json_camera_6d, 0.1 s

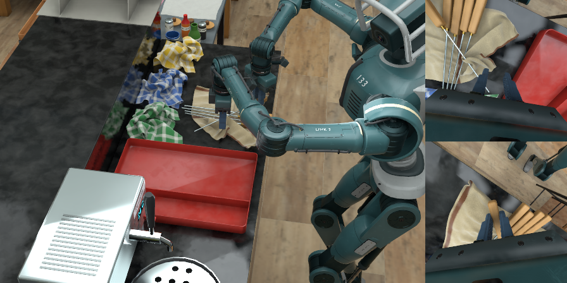R 154 -139 2125, -2 75 67, 59 55 -59, 16. L 32 -64 1970, -2 74 67, -5 67 -74, 33. Base. Camera 1359, 1 -74 -67
{"right": {"position": [0.154, -0.139, 2.125], "rotation": [0.807, -0.382, 0.450, 0.590, 0.546, -0.595], "gripper": 0.016}, "left": {"position": [0.032, -0.064, 1.970], "rotation": [0.998, 0.050, -0.027, -0.054, 0.667, -0.743], "gripper": 0.033}, "base": [0.000, 0.000, 0.000]}

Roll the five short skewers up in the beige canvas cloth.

{"right": {"position": [0.154, -0.140, 2.125], "rotation": [0.807, -0.382, 0.450, 0.590, 0.546, -0.595], "gripper": 0.009}, "left": {"position": [0.023, -0.067, 1.971], "rotation": [0.990, 0.108, -0.093, -0.141, 0.660, -0.738], "gripper": 0.033}, "base": [0.000, 0.000, 0.000]}
